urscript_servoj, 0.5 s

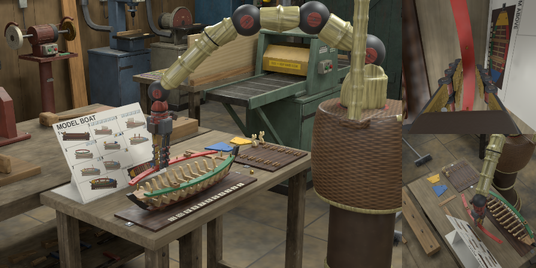R joints -34 57 24 53 0 44 -60, 653 417 63, 1 0 -100, 100 6 1, 24. Torso joints 415. Camera -837 1945 828, 62 -73 -29, -77 -64 0
servoj([-0.5902, 1.0021, 0.4234, 0.9252, -0.0001, 0.7755, -1.0416])
rq_move(209)
set_torso([0.415])

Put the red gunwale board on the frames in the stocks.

servoj([-0.7195, 0.8282, 0.4586, 1.0605, -0.0030, 0.7867, -0.9108])
rq_move(227)
